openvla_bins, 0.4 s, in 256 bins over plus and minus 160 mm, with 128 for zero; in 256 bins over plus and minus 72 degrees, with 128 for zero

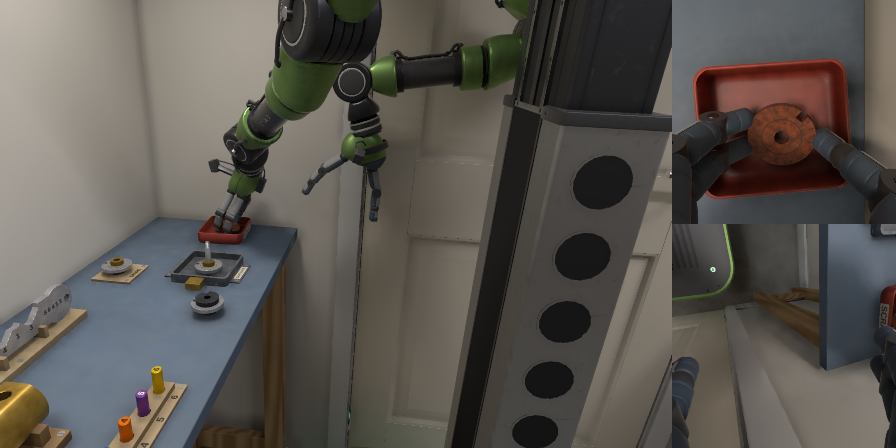R 11 -48 893, -38 85 36, -92 -39 -5, 126, tips 0 -75 146, 12 74 147, -12 74 147. L -238 -2 976, -40 83 40, 20 -34 92, 42, tips 0 30 145, 12 -30 146, -12 -30 146. Base. Camera 385, 4 -93 -36

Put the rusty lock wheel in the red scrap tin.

128 128 128 128 128 128 255 128 128 128 128 128 128 128 128 128 128 126 127 128 128 128 85 128 135 130 128 122 129 128 122 129 128 128 128
